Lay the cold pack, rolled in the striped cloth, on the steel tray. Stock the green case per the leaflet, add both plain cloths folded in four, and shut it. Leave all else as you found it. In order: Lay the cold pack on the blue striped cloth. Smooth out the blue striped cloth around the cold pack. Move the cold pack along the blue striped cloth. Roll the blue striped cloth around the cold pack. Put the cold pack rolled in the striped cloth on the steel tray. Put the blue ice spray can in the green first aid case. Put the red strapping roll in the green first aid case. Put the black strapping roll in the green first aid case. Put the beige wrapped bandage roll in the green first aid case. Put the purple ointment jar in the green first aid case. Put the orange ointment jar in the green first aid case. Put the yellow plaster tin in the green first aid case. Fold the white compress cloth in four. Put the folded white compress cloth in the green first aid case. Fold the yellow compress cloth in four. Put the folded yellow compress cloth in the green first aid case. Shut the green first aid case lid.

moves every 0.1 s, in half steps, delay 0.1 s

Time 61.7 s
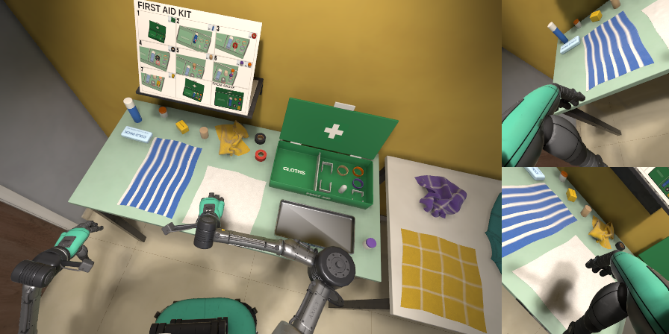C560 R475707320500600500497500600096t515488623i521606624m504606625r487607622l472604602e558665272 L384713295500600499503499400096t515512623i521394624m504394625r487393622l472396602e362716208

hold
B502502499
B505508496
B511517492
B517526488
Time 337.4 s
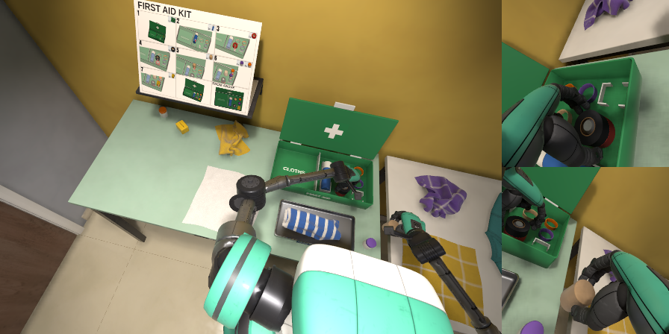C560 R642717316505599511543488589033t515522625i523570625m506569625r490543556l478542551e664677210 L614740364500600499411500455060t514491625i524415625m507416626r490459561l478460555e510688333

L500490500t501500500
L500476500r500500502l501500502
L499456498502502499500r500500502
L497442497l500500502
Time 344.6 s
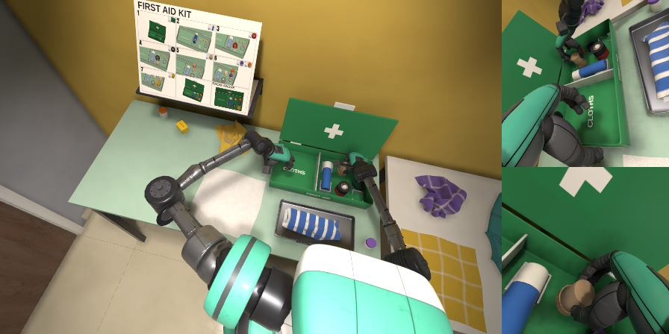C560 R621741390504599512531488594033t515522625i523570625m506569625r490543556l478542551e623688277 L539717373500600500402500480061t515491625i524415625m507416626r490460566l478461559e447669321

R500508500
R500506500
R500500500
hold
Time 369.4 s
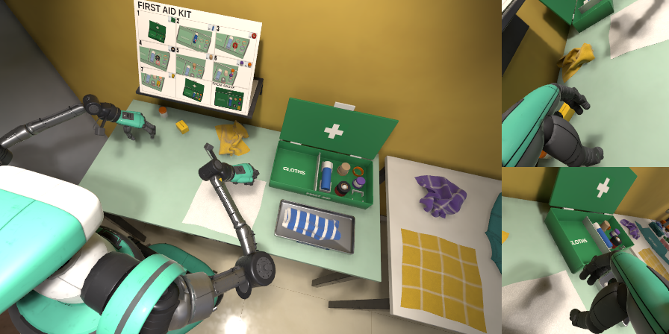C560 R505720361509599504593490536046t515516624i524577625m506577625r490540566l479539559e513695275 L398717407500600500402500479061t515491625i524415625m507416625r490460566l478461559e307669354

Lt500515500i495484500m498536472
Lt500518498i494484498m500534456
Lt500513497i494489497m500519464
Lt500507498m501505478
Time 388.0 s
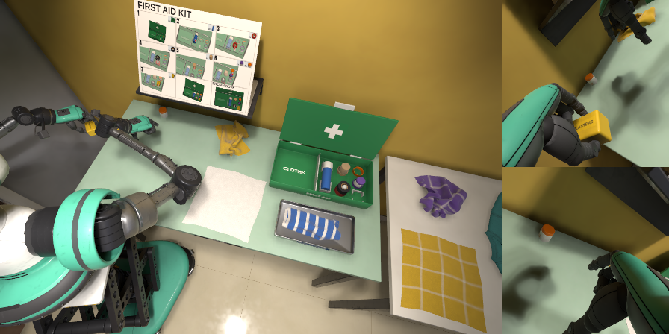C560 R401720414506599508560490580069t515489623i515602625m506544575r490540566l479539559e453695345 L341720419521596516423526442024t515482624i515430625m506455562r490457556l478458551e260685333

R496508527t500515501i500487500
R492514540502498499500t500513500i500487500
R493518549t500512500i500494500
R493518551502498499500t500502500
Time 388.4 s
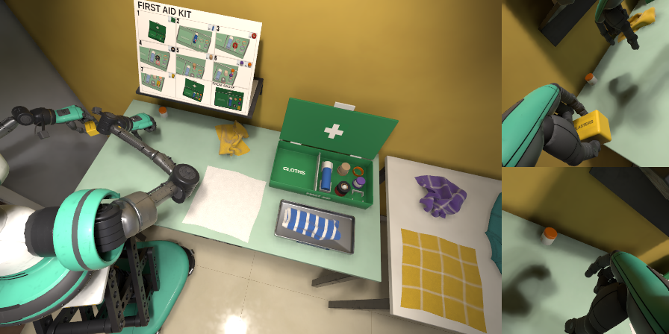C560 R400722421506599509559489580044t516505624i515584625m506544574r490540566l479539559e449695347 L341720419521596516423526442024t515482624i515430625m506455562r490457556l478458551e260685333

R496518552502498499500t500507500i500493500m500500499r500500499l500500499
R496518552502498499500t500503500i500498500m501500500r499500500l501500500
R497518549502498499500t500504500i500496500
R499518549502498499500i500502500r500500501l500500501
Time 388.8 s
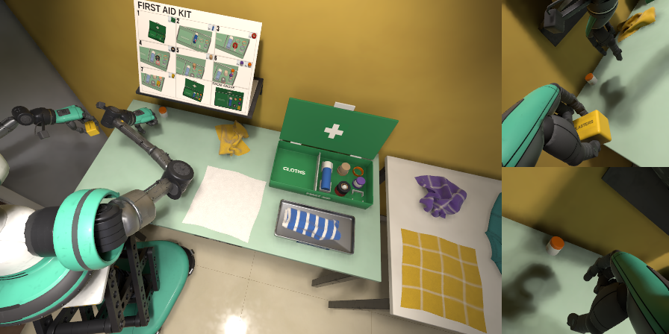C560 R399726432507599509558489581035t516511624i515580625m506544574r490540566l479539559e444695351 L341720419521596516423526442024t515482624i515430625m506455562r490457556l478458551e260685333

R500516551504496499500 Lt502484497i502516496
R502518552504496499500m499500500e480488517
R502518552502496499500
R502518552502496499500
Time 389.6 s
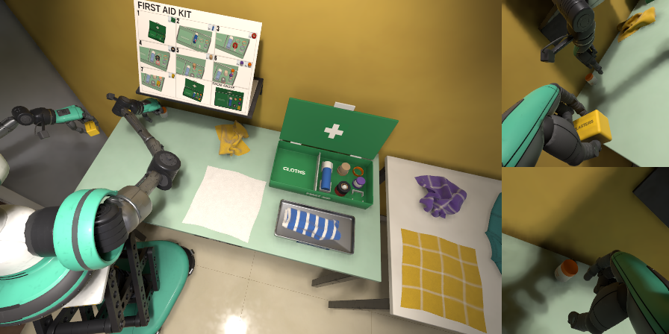C560 R400734453508599511553487583035t516512624i515581625m506544574r490540566l479539560e432690357 L341720419521596516423526442024t516482624i515430625m506455562r490457556l478458551e260685333

R511512553502498499500
R513510553
R509508541
R507504527
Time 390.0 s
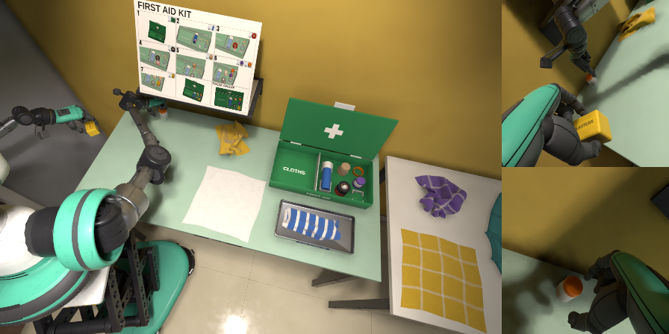C560 R402737463508599511552487584035t516512624i515581625m506544574r490540566l479539560e425687361 L341720419521596516423526442024t516482624i515430625m506455562r490457556l478458551e260685333

R504500513
Lt500484497
hold
hold
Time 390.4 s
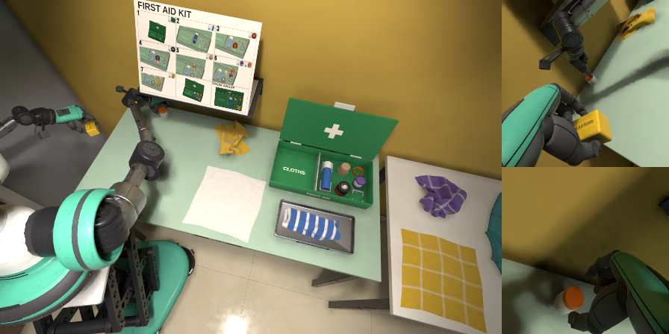C560 R403737467508599512552486584035t516512624i515581625m506544574r490540566l479539560e421685362 L341720419521596516423526442024t516482624i515430625m506455562r490457556l478458551e260685333

R501504502
R501506502
R499510504501500502500
R499516504
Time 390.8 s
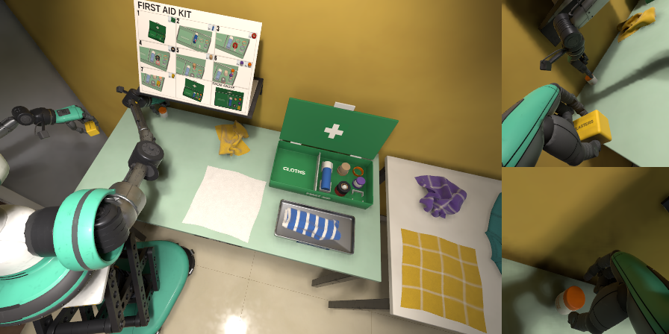C560 R403739468507599512552486584035t516512624i515581625m506544574r490540566l479539560e420684362 L341720419521596516423526442024t516482624i515430625m506455562r490457556l478458551e260685333

R501518502
R500518500
R500514500
R500508500
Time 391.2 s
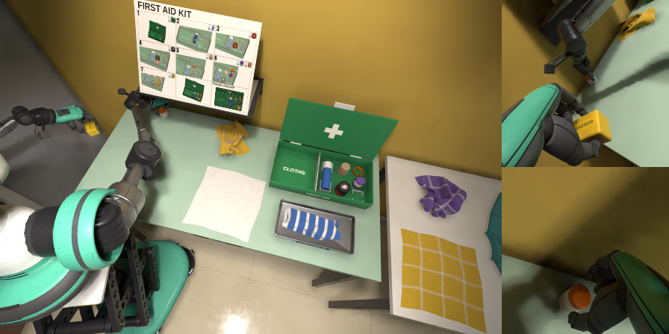C560 R403743468507599512552486584035t516512624i515581625m506544574r490540566l479539560e418685362 L341720419521596516423526442024t516482624i515430625m506455562r490457556l478458551e260685333

hold
hold
R502500499
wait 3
Rt500506500i500494500
Rt500511500i500489500
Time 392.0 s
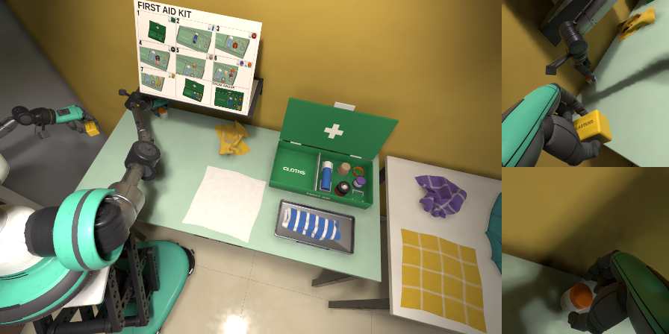C560 R403743468507599512552486584034t516513624i515580625m506544574r490540566l479539560e417685362 L341720419521596516423526442024t516482624i515430625m506455562r490457556l478458551e260685333

Rt500512500i500488500
Rt500511500i500489500
Rt499505500i499498500
Rt500503499i501495499r500500499l500500499
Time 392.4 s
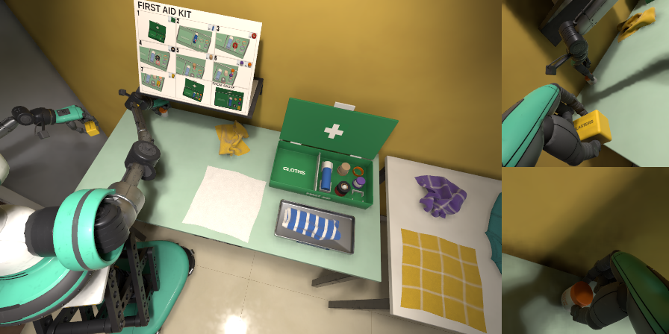C560 R403743468507599512552486584020t515522625i515571626m506543574r490540566l479539560e417685362 L341720419521596516423526442024t516482624i515430625m506455562r490457556l478458551e260685333

Rt500509497i501489497m500500497r500500497l501500497
Rt501514496i502484495
Ri501485496m500500497r500500497
Rt502516496i502484496m500500497r500500497l501500497
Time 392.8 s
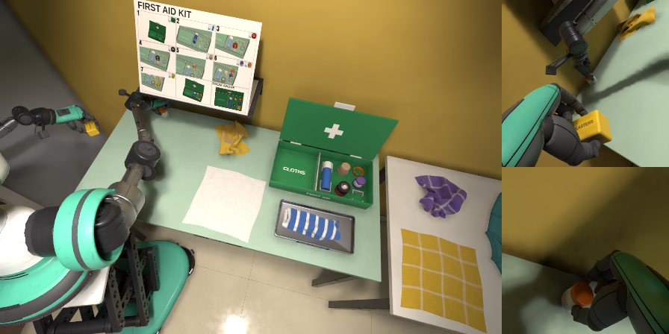C560 R403743468507599512553486584019t515522624i515569625m506544571r490540563l479539557e417685362 L341720419521596516423526442024t516482624i515430625m506455562r490457556l478458551e260685333

Ri502485497m500500497r500500497
Rm500500497r500500497
Rt501515497i502484496m500500497r500500497l500500498
Lt499484498
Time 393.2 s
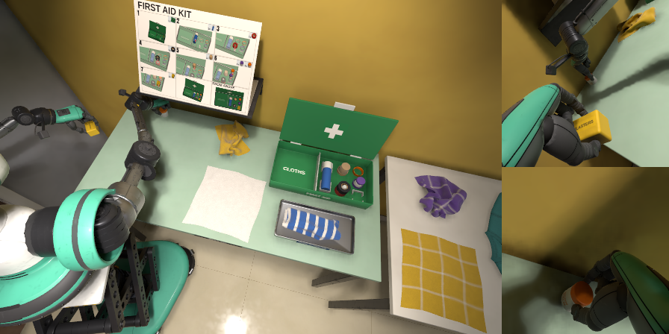C560 R403743468507599512553486584019t516523624i515570625m506544567r490540560l479539554e417685362 L341720419521596516423526442024t516482624i515430625m506455562r490457556l478458551e260685333

Rm500500497r500501497l500501498
hold
Rm500500497l500501499
hold
Rm500501498r499501499l500501499
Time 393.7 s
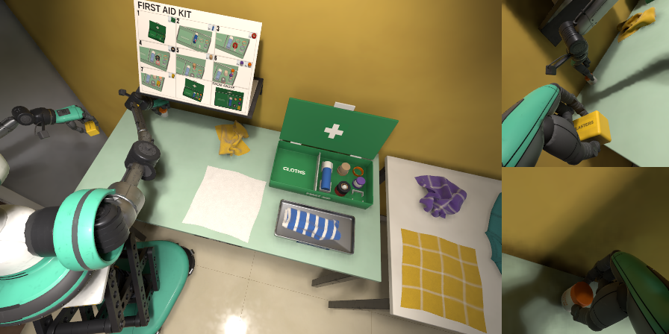C560 R403743468507599512552486584019t516522624i515569625m506544563r490541557l479541552e417685362 L341720419521596516423526442024t514482625i515430625m506455562r490457556l478458551e260685333

hold
Lt502484497
R499492498r500502499l500501499
R499482496
R498474488
R494470475
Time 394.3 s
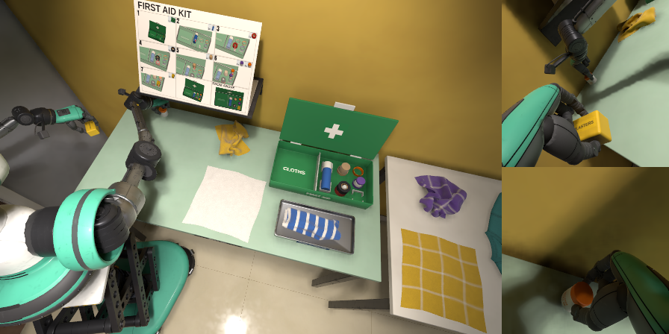C560 R403741468507599512553486584020t516522624i515569625m506545562r490543556l478542551e420685362 L341720419521596516423526442024t515482625i515430625m506455562r490457556l478458551e260685333

R489474455e554520484
R483482436e560526478
R482486426e557528475
R482488426e547524476
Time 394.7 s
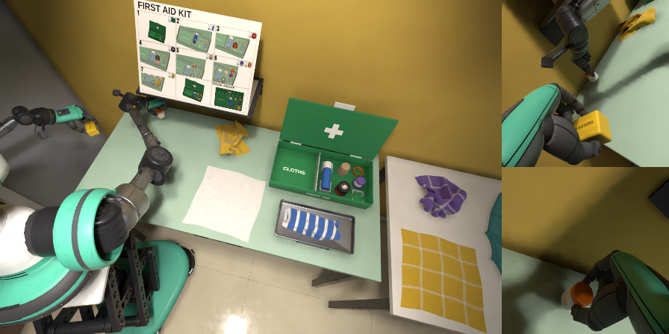C560 R400736457507599513553485584019t516522624i515569625m506545562r490543556l478542551e433691357 L341720419521596516423526442024t515482625i515430625m506455562r490457556l478458551e260685333

R485482429497502499500
R490480430
R495476432
R497474434498502501500
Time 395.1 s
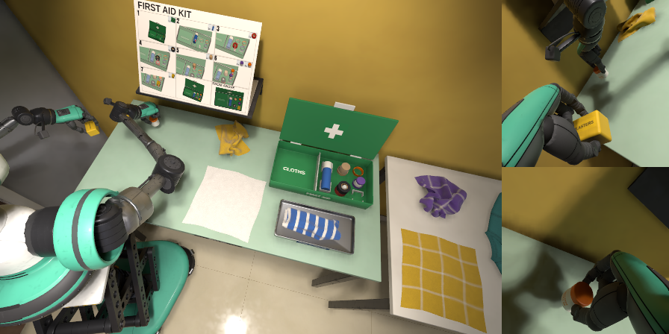C560 R398732442508599513553485583019t516522624i515569625m506545562r490543556l478542551e441694352 L341720419521596516423526442024t515482625i515430625m506455562r490457556l478458551e260685333

R500472435
R503470438498502501500
R508466441497504499500e532496487
R514464441497504499500e532492487
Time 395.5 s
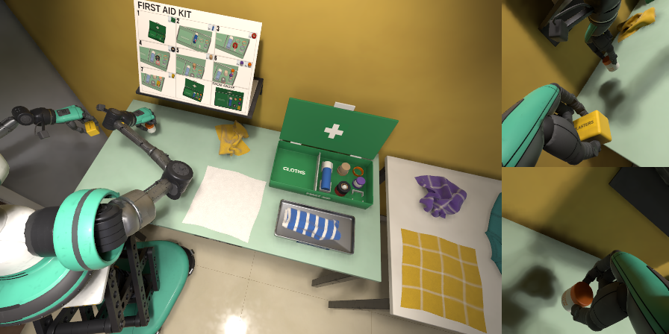C560 R398726429507599512555486582019t516522624i515569625m506545562r490543556l478542551e448695348 L341720419521596516423526442024t515482625i515430625m506455562r490457556l478458551e260685333

R514466451
R512474467500502500500
R506486481
hold
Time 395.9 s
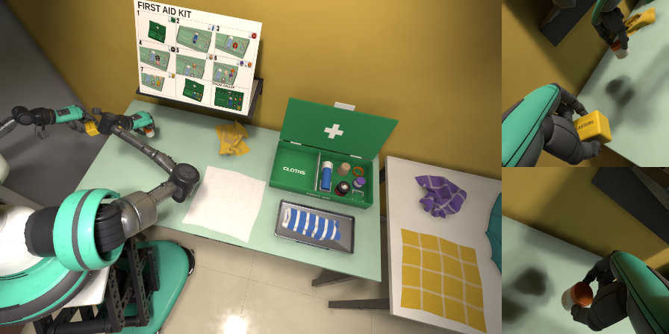C560 R401720420508599513556485581019t516522624i515569625m506545562r490543556l478542551e452694346 L341720419521596516423526442024t515482625i515430625m506455562r490457556l478458551e260685333

R500498500
Rt500516497
hold
B499497497
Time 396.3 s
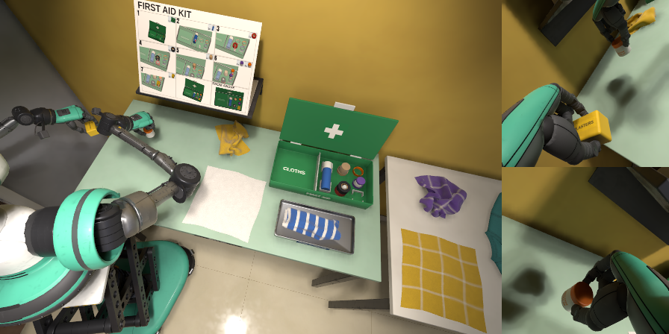C560 R401720419508599512556486581019t515522624i515569625m506545562r490543556l478542551e452694346 L341720419521596516423526442024t515482625i515430625m506455562r490457556l478458551e260685333

B497490488
B493479476
B489469465
B486462456
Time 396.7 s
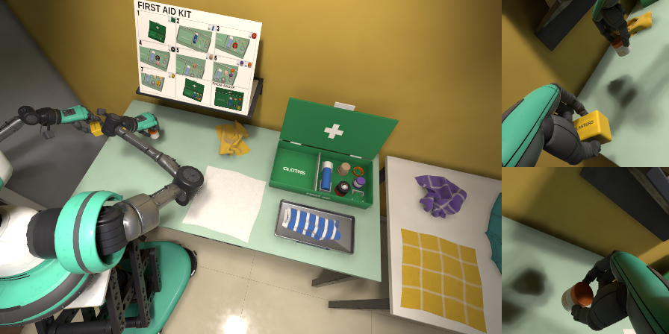C560 R413720416509599511560485579019t515522624i515569625m506545562r490543556l478542551e464694338 L353720419522596515420527446024t515482625i515430625m506455562r490457556l478458551e272685337

B484457450
B483455447
B484457449
B486462454
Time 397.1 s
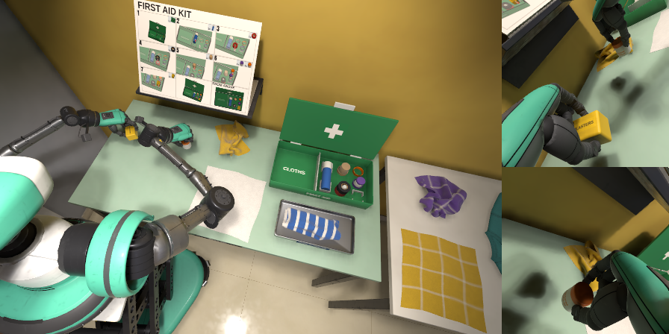C560 R447720404510599510570486570019t515522624i515569625m506545562r490543556l478542551e485694322 L388720414523597512414526457024t515482625i515430625m506455562r490457556l478458551e294685343

B488468463
B492477474
B496488486
B499495495
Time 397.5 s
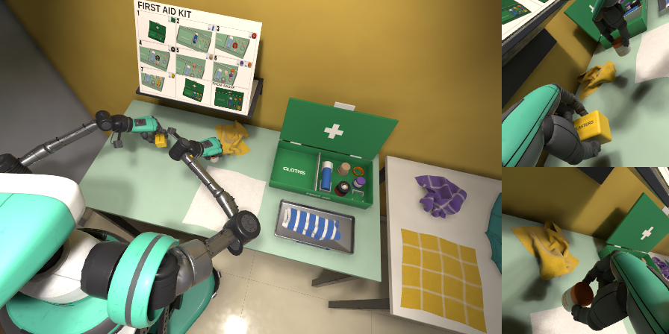C560 R476720388511599509578486562019t515522624i515569625m506545562r490543556l478542551e504694303 L419719405524597510409526467024t515482625i515430625m506455562r490457556l478458551e316685347

B500494500
B500488501
B499482501
B499476501
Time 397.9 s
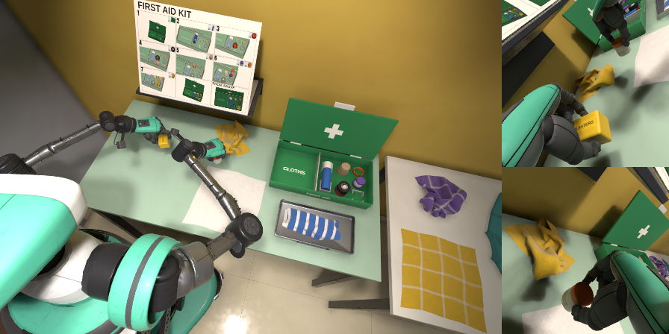C560 R478719388512599509578485561019t515522624i515569625m506545562r490543556l478542551e508694302 L421720405525596509409527467024t515482625i515430625m506455562r490457556l478458551e321685346

B500471501
B500466501
B499461500
B499456500
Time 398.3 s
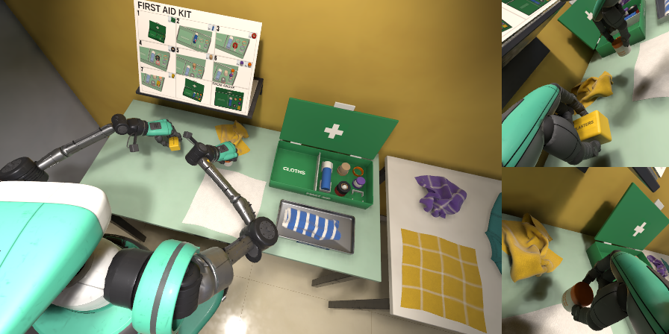C560 R490719385511599509578485561019t515522624i515569625m506545562r490543556l478542551e518694300 L433720402525596509409526467024t515482625i515430625m506455562r490457556l478458551e330685343

B499452501
B499448501
B498444501
B498442501
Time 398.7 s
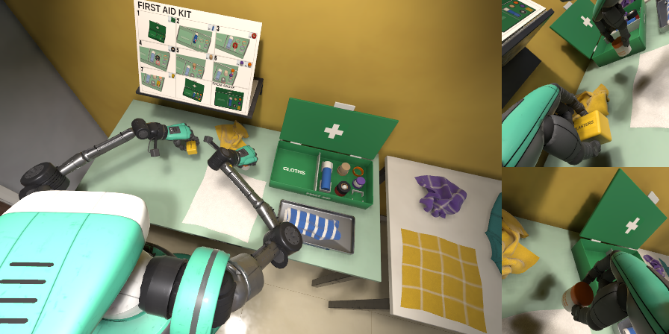C560 R512719380511599509577485562019t515522624i515569625m506545562r490543556l478542551e543694294 L455720397525596509409526467024t515482625i515430625m506455562r490457556l478458551e356685337

B499440501
B499438500
B498436500
B498436501
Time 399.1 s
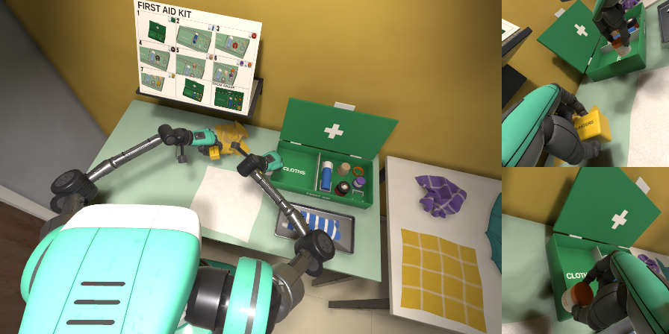C560 R537720374511599509577486562019t515522624i515569625m506545562r490543556l478542551e569694288 L480720391525596509409526467024t515482625i515430625m506455562r490457556l478458551e381685331

B499436501
B499437501
B498438501
B498440501
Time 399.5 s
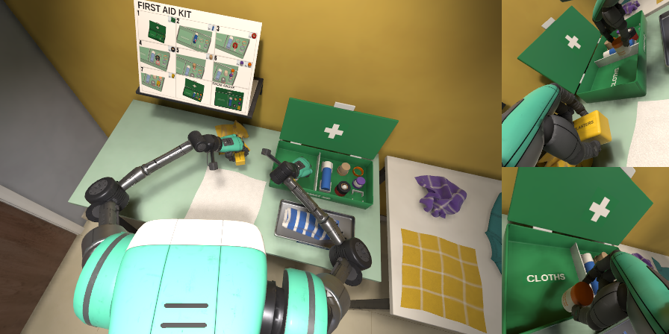C560 R564720368511599509577486562019t515522624i515569625m506545562r490543556l478542551e595694283 L506720385524596509409526467024t515482625i515430625m506455562r490457556l478458551e407685325

B499442500
B499444500
Rt502516496 B499447501
B499451501
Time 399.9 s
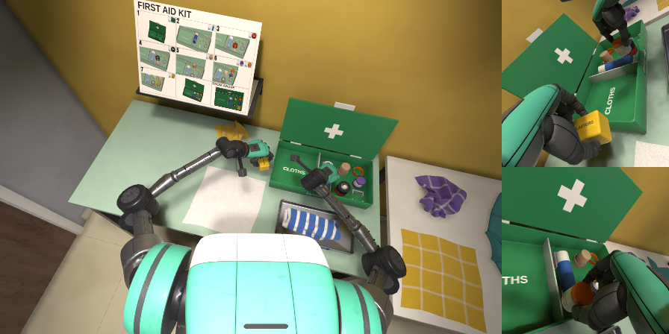C560 R585720364511599509577486562019t515522624i515569625m506545562r490543556l478542551e613694279 L527720380524596510409526467024t515482625i515430625m506455562r490457556l478458551e425685321

B499456501
B499460500
B499465500
B499470500
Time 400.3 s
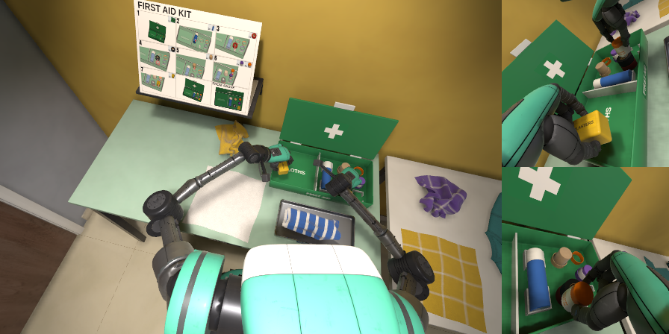C560 R605720359511599509577486562019t515523624i515569625m506545562r490543556l478542551e635694274 L548720376524597510410526466024t515482625i515430625m506455562r490457556l478458551e448685316

B499476501
B500481501
B500487500
B500493500
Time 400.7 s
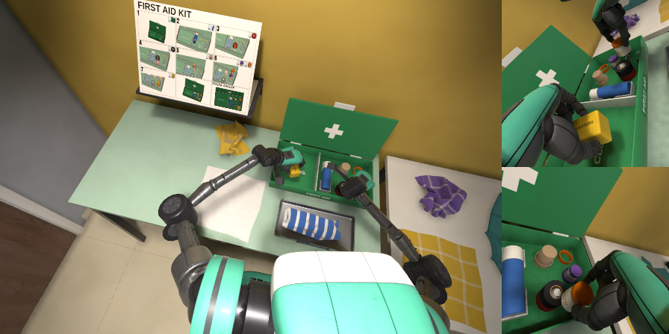C560 R615720357511599509577486562019t515523624i515569625m506545562r490543556l478542551e644694272 L557720374524597510410526466024t515482625i515430625m506455562r490457556l478458551e456685314

hold
hold
hold
hold
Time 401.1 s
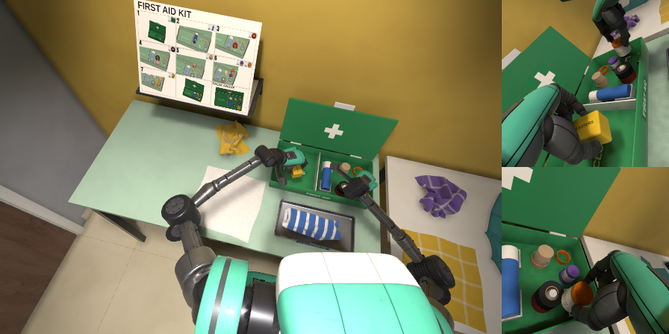C560 R615720357511599509577486562019t515523624i515569625m506545562r490543556l478542551e644694272 L558720374525596510410526466024t515482625i515430625m506455562r490457556l478458551e456685313

hold
R506500506
R513498515500502500500
R524498528500504500500
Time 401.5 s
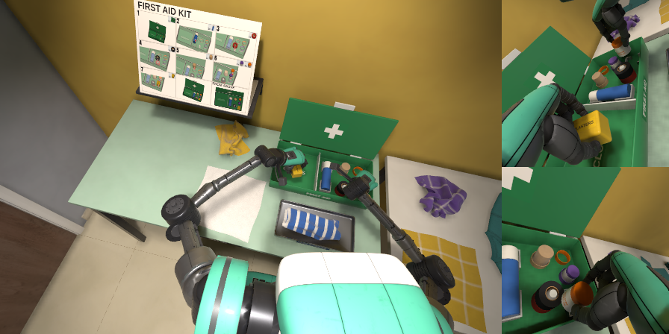C560 R616720358511599509577486562019t515523624i515569625m506545562r490543556l478542551e644694272 L558720374524596510410526466024t515482625i515430625m506455562r490457556l478458551e456685313

R532500540500506500500
R538502544500506500500
R538502546500506500500
R538502546500506500500
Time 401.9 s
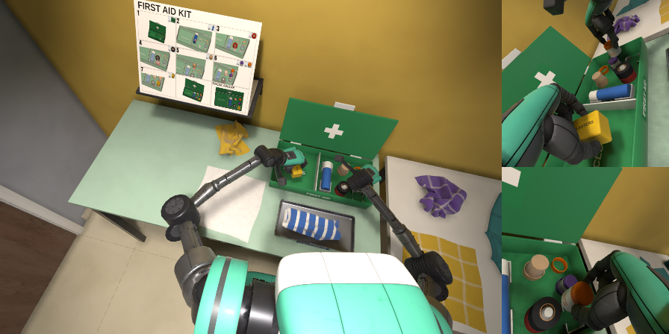C560 R622720365511599508579486559019t515523624i515569625m506545562r490543556l478542551e643693275 L558720374524596510410526466024t515482625i515430625m506455562r490457556l478458551e456685313

R536502545502504499500
R536504545502504499500
R537506549
R538510551
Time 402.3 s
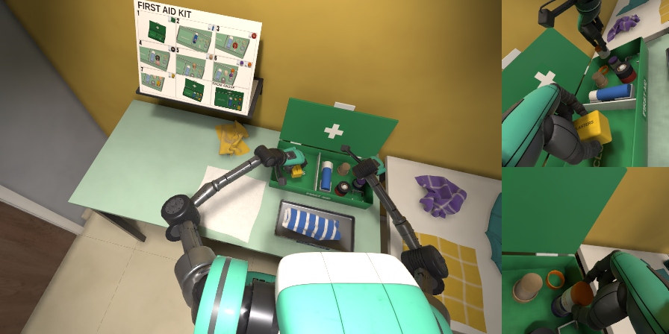C560 R631721376511599507582486556019t515523624i515569625m506545562r490543556l478542551e639690281 L558720374524596510410526466024t515482625i515430625m506455562r490457556l478458551e456685313

R538514551e485482524
R531520543
R523526532
R516540522
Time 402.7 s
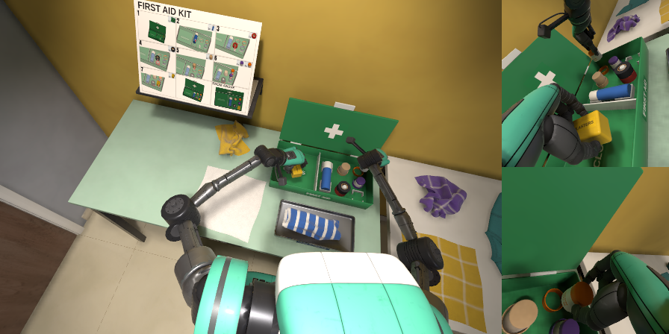C560 R638725386511599507582487556019t515523624i515569625m506545562r490543556l478542551e635688286 L558720374524596510410526466024t515482625i515430625m506455562r490457556l478458551e456685313

R509548514
R504544507
R503528501
R500512500
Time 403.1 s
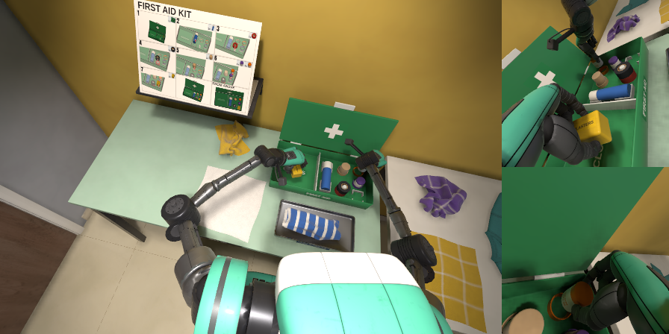C560 R640734389512599507582486556019t515523624i515569625m506545562r490543556l478542551e632690287 L558720374524596510410526466024t515482625i515430625m506455562r490457556l478458551e456685313

hold
hold
hold
R499500498 Lt502483496i502515496
R497502499501502502500
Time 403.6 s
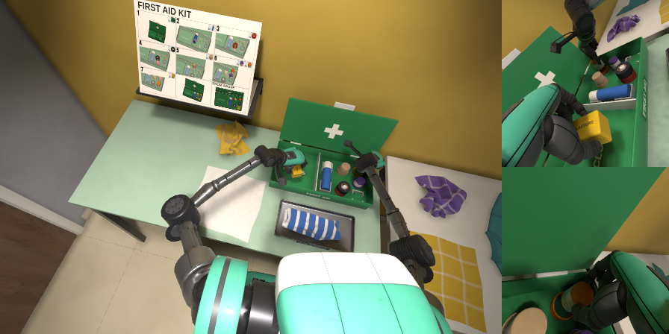C560 R640735389512599508581486556019t515523624i515569625m506545562r490543556l478542551e632690287 L558720374524596510410526466024t515482625i515430625m506455562r490457556l478458551e456685313

R495504497
R492506496
R493508498
R496510499
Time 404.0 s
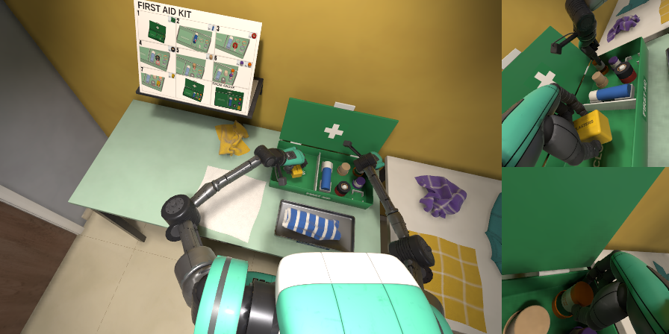C560 R639736388511599508582486555019t515523624i515569625m506545562r490543556l478542551e632691286 L558720374524596510410526466024t516482624i515430625m506455562r490457556l478458551e456685313

hold
R499504498
hold
hold
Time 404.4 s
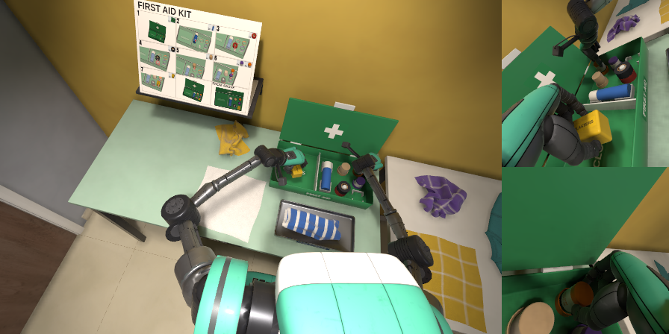C560 R639738388511599508582486556019t515523624i515569625m506545562r490543556l478542551e631691286 L558720374524596510410526466024t516482624i515430625m506455562r490457556l478458551e456685313

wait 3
Lt500484497
R502496499
hold
R500498500
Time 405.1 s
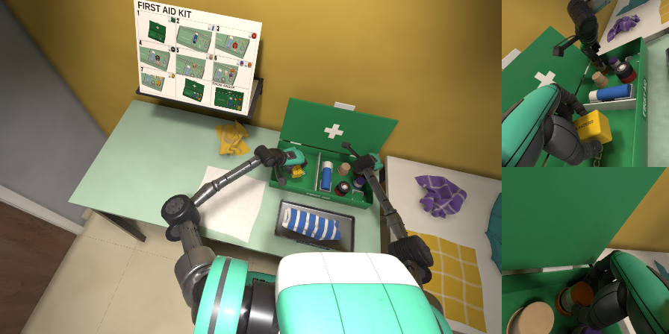C560 R639738388511599508582486556019t515523624i515569625m506545562r490543556l478542551e631691286 L558720374524596510410526466024t516482624i515430625m506455562r490457556l478458551e456685313

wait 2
R500500500
R500502500
R499504498
R499508498
R500510500
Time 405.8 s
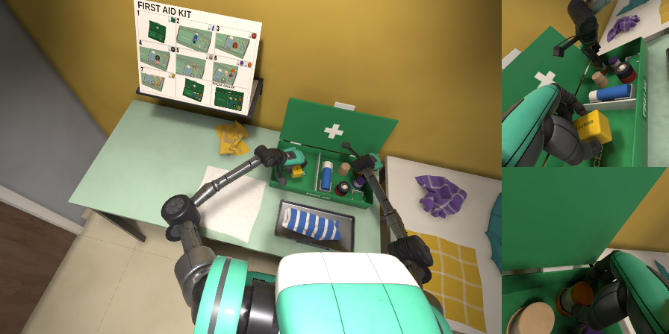C560 R639739388511599508582486556019t515523624i515569625m506545562r490543556l478542551e631691286 L558720374524596510410526466024t516482624i515430625m506455562r490457556l478458551e456685313

R498510501
R498508501
R497508499
R497508499
